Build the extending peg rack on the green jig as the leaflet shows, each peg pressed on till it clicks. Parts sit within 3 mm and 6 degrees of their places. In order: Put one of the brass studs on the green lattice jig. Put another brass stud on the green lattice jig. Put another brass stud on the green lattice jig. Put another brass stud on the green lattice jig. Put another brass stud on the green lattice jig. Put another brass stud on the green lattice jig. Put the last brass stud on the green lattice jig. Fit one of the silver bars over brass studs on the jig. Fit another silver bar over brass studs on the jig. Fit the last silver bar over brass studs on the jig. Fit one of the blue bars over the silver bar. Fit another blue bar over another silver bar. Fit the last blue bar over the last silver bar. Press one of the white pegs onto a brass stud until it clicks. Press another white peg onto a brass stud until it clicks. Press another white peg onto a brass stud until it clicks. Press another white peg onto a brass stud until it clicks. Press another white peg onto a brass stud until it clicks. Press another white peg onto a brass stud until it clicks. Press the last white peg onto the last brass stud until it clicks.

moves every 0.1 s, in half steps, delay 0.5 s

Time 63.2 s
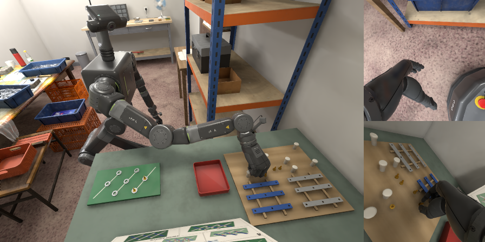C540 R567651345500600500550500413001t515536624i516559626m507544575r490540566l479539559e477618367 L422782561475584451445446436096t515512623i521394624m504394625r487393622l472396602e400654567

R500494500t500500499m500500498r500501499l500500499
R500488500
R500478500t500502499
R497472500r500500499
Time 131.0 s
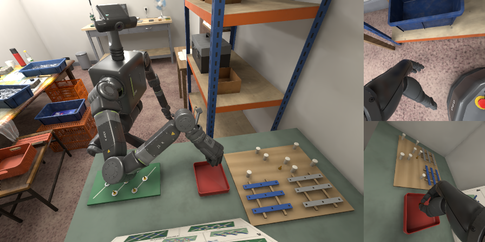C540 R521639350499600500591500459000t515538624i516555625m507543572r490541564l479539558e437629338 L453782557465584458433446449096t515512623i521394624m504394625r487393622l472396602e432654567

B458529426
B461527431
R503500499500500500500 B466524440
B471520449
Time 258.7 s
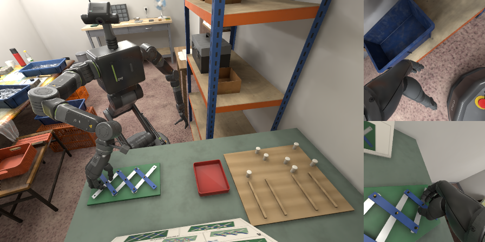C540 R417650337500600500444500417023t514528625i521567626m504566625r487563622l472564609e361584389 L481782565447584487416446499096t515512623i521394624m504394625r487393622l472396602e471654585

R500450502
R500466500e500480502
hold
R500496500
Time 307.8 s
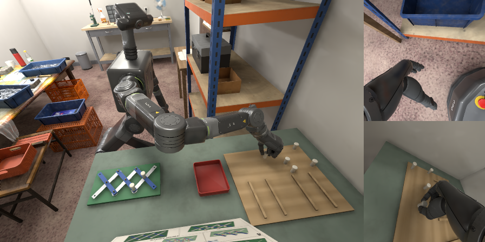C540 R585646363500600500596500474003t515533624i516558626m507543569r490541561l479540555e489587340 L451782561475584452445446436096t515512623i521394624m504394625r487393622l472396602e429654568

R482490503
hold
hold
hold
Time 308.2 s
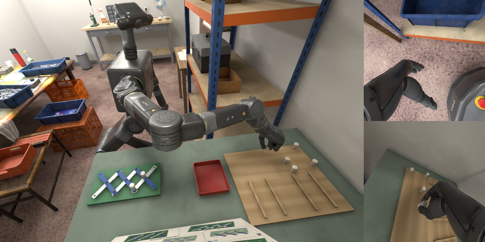C540 R583636364502600500597498476003t515533624i516558626m507543569r490541561l479540555e486583338 L451782561475584452445447436096t515512623i521394624m504394625r487393622l472396602e429654568

hold
hold
B496503494
B490509483
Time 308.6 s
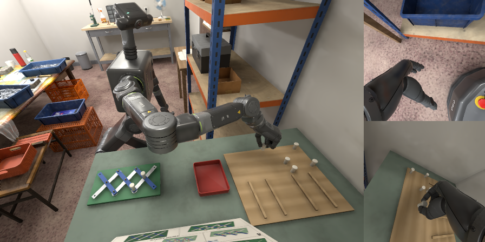C540 R580634365503600499598497478003t515533624i516558626m507543569r490541561l479540555e483583336 L451782561475584452445447436096t515512623i521394624m504394625r487393622l472396602e429654568

B483516469
B477523457
B471528447
B467533438
B462538429
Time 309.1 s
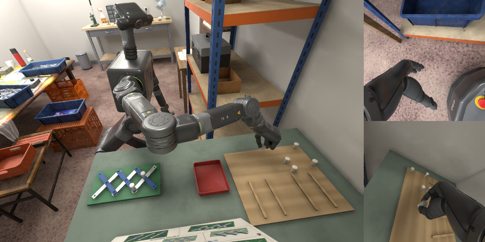C540 R579635363502600500597498477003t515533624i516558626m507543569r490541561l479540555e482583336 L451782562474584452444446437096t515512623i521394624m504394625r487393622l472396602e429654568

B460542423
B459543421
B458544419
B458543420
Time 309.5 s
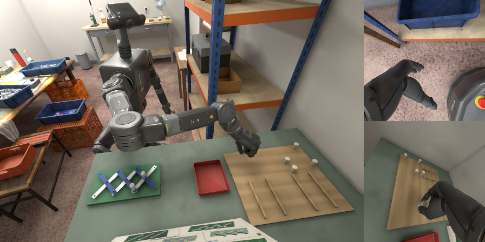C540 R554634355503600499594497465003t515533624i516558626m507543569r490541561l479540555e459583339 L454782568468584456436447444096t515512623i521394624m504394625r487393622l472396602e433654576

B459541423
Rt501503499 B462538428
B466534436
B471529446
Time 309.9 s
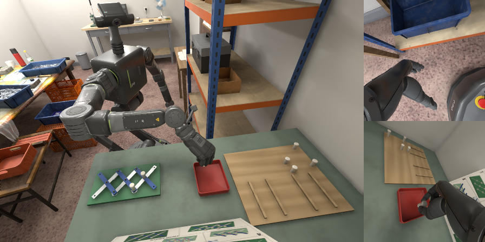C540 R511634347502600499583497445003t515533624i516558626m507543569r490541561l479540555e416583353 L461782577459584464426447460096t515512623i521394624m504394625r487393622l472396602e441654589

B477523457
B483517468
B489510480
hold
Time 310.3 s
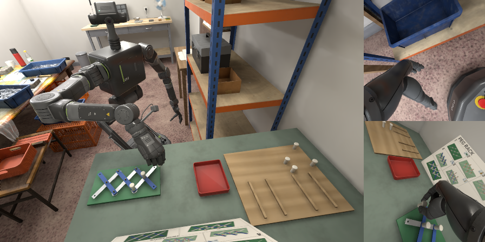C540 R467634349502600498569497428003t515532624i516558626m507543569r490541561l479540555e375583376 L469782584453584473419447477096t515512623i521394624m504394625r487393622l472396602e453654600

hold
hold
hold
hold
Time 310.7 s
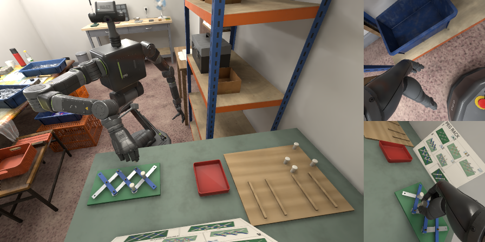C540 R446634354502600498561497421003t515532624i516558625m507543569r490541561l479540555e355583393 L474783587450584479417446487096t515512623i521394624m504394625r487393622l472396602e461654606

R500512500
R501528496t501508498i501493498m500500499l500500499
R499538494t502511497i502490497m500500497r500501498l500500498
R501534496r500500497
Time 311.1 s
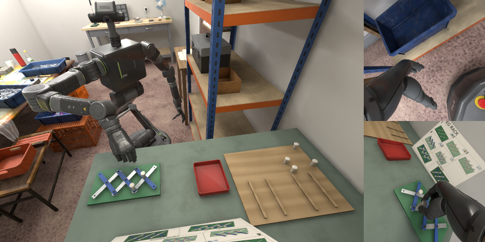C540 R444635354502600498560497420003t515532624i516558625m507543569r490541561l479540555e352583395 L474782587449584479417446487096t515512623i521394624m504394625r487393622l472396602e462654606

R500526498t502511497i502489497m500500497r500501497l500501498
R500518500t501511497i501489496m500501497l500501498
R500508500r499501498l500501498
Rm500501498r499501498
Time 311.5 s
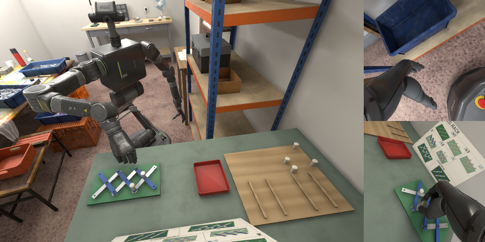C540 R444638354502600498560497420002t516533624i516557625m507543568r490541561l479540555e352584395 L474782587449584479416446487096t515512623i521394624m504394625r487393622l472396602e462654606

hold
hold
hold
hold
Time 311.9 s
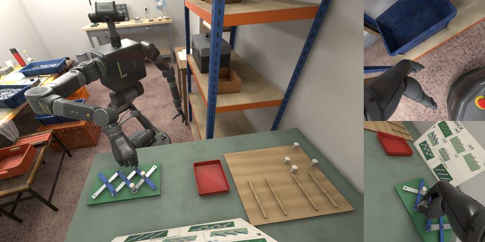C540 R444643353502600498560497420002t516533624i516557626m507544564r490542557l478541552e353586395 L474782587449584479417446487096t515512623i521394624m504394625r487393622l472396602e462654606

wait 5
R502502500
R502504499
R502504499
hold
hold
hold
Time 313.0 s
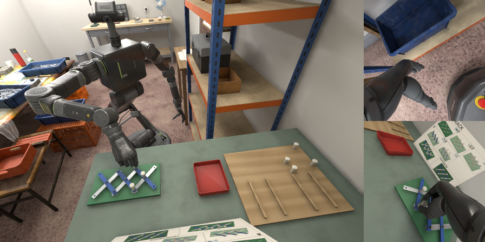C540 R444643353502600498560497420002t516533624i516557625m507545563r490543556l478542551e353586395 L474782587449584479417446487096t515512623i521394624m504394625r487393622l472396602e462654606

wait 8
R500500500
hold
hold
R500500500
R498502501
hold
R500504500
R500504500
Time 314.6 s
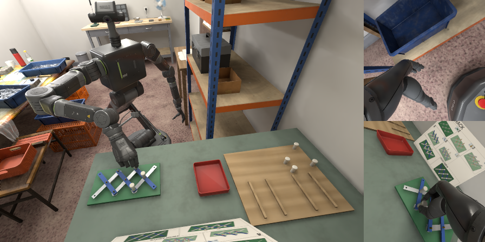C540 R444644353502600498560497420002t516533624i516557625m507545563r490543556l478542551e353586395 L474782587449584479417446487096t515512623i521394624m504394625r487393622l472396602e462654606

R502504500
R500502500
hold
hold
hold
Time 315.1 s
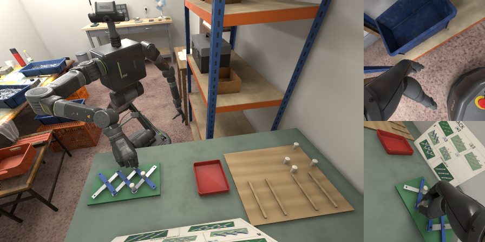C540 R444644353502600498560497420002t516534624i516557625m507545563r490543556l478542551e353586395 L474782587449584479416447487096t515512623i521394624m504394625r487393622l472396602e462654606

hold
hold
hold
hold
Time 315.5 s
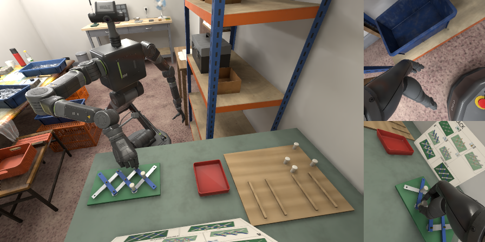C540 R444645353502600498560497420002t516534624i516557625m507545563r490543556l478542551e353587395 L474782587449584479417446487096t515512623i521394624m504394625r487393622l472396602e462654606

hold
hold
hold
hold
hold
Rt500511496
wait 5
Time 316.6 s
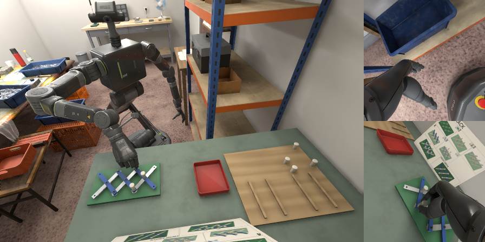C540 R444645353502600498560497420002t516534624i516557625m507545563r490543556l478542551e353587395 L474782587449584479417446487096t515512623i521394624m504394625r487393622l472396602e462654606

hold
hold
hold
hold
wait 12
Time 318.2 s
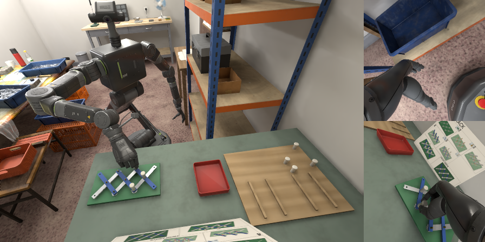C540 R444645353502600498560497420002t515534623i516557626m507545563r490543556l478542551e353587395 L474782587449584479417446487096t515512623i521394624m504394625r487393622l472396602e462654606

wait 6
Rt502517494i503483493
R500502500t503523491i505476489
Rt503524491
R500504500
R500506500
R500510498
R499512498
R499512498
R498514500
R499518498
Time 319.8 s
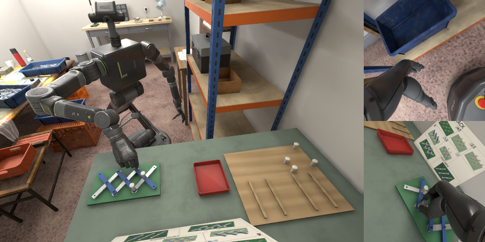C540 R444645353502600498560497420001t515535624i516557625m507545563r490543556l478542551e353587395 L474782587449584479417446487096t515512623i521394624m504394625r487393622l472396602e462654606

R499520498
R497520497
R497522497
R497524497
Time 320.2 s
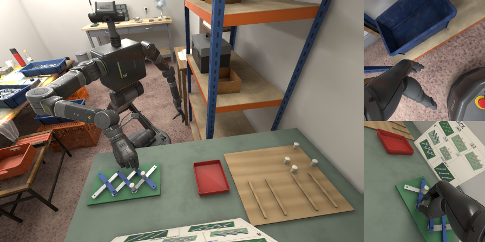C540 R444645353502600498560497420001t515535624i516557625m507545563r490543556l478542551e353587395 L474782587450584479416447487096t515512623i521394624m504394625r487393622l472396602e462654606

R497524497
hold
hold
R499510498
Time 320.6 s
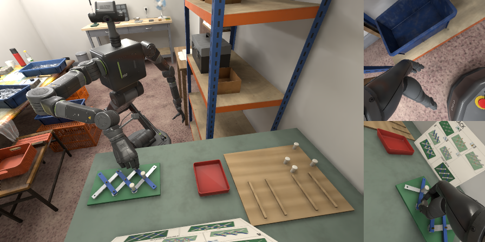C540 R444646353503600497560496420001t515535623i516557625m507545563r490543556l478542551e353587395 L474782588450584479416447487096t515512623i521394624m504394625r487393622l472396602e462654606

R499502498
R500500498
hold
hold
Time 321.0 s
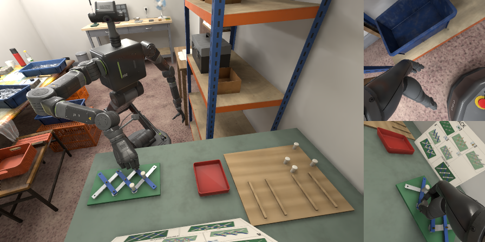C540 R444647353502600497560496420001t515535623i516557625m507545563r490543556l478542551e353588395 L474782587450584479416447487096t515512623i521394624m504394625r487393622l472396602e462654606

hold
hold
Rt503522491i504478490
Rt502511496i502489496
Rt500499500i499500500
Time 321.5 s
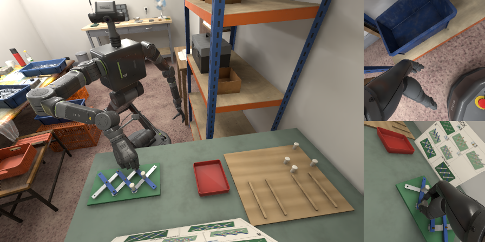C540 R444647353502600498560497420001t515535624i516557625m507545563r490543556l478542551e353587395 L474782587449584479416446487096t515512623i521394624m504394625r487393622l472396602e462654606

R500502500i499501500
Rt500499500i500501500
Rt500499500i500502500
Rt500497500i500503500
Rt500492500i499509499m500500502r500498503l500500502
Rt500494501i499508500m500499507r500498506l500500503
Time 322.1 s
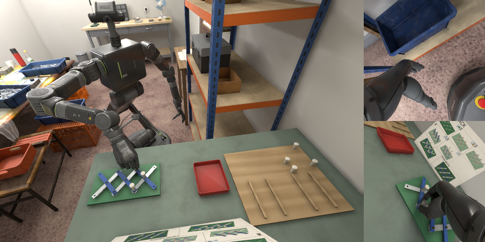C540 R444647353502600498560497420002t515534624i516557625m507545563r490543556l478542551e353587395 L474782587449584479416447487096t515512623i521394624m504394625r487393622l472396602e462654606

Ri499505500m500499505r500498506l500499503
Rm499499507r500500503l501498506
Rt500501500m499500505r500500502l501497504
Rm500500505r500500502l501499503
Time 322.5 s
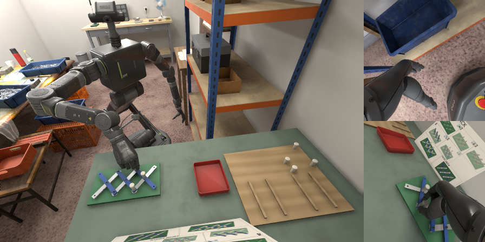C540 R444647353502600498560497420005t515532624i516560626m507545563r490543556l478542551e353588395 L474782587449584479417446487096t515512623i521394624m504394625r487393622l472396602e462654606

Rl500500502
Rr500500502
Rr500500502
R500492500r500500502
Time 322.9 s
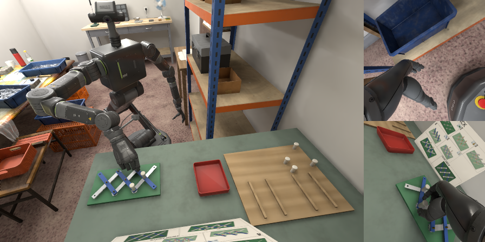C540 R444647353502600498560497420015t515526625i515568625m507543569r490540562l478540555e353588395 L474782587449584479416446487096t515512623i521394624m504394625r487393622l472396602e462654606

R500468500l501500500
R502442492500502500500e502476500
R506432466502504500500
R509442443503508503500
R514464431503508503500
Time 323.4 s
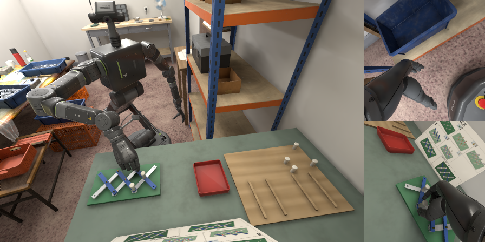C540 R444647353502600498560497420014t515527625i515568625m507543574r490540565l478539559e353588395 L474782587449584479416446487096t515512623i521394624m504394625r487393622l472396602e462654606

R513486437503508503500
R507498461
hold
R500498498498500500500
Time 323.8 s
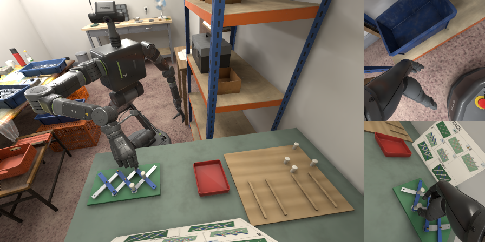C540 R444639351502600498559497419014t515527625i515568625m507543574r490540566l479539560e354584395 L474782587449584479417446487096t515512623i521394624m504394625r487393622l472396602e461654607

hold
hold
hold
hold
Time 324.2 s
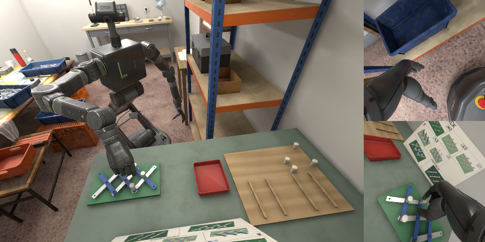C540 R447635340500600501555501417014t515527624i515568625m507543574r490540566l479539560e362583395 L474782587449584479417446487096t515512623i521394624m504394625r487393622l472396602e461654607

hold
hold
R500500500 B501499501
B505497507
B512492518
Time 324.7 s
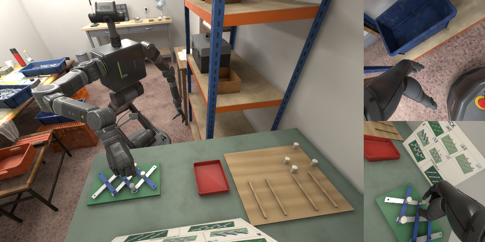C540 R447634339500600500555500417014t515527624i515568625m507543574r490540566l479539560e362583395 L474782587449584479417446487096t515512623i521394624m504394625r487393622l472396602e461654607

B521486531
B530481543
B538477554
B544474563
B549471570
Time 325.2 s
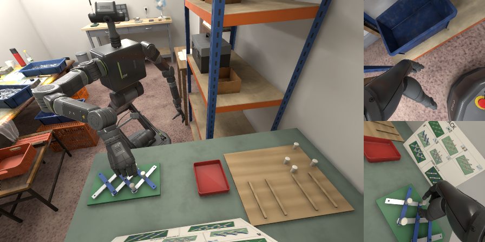C540 R448634339500600500556500417014t515527624i515568625m507543574r490540566l479539560e363583394 L474782587450584479417447487096t515512623i521394624m504394625r487393622l472396602e461654606

R499496502 B554469577
B555468579
B556468580
B555468579
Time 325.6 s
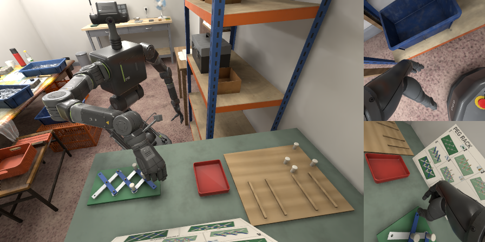C540 R479635333500600500567500426014t515527624i515568625m507543574r490540566l479539560e384583379 L470782583453584472419446475096t515512623i521394624m504394625r487393622l472396602e456654601

B554469576
B550471571
B545474564
B538477555
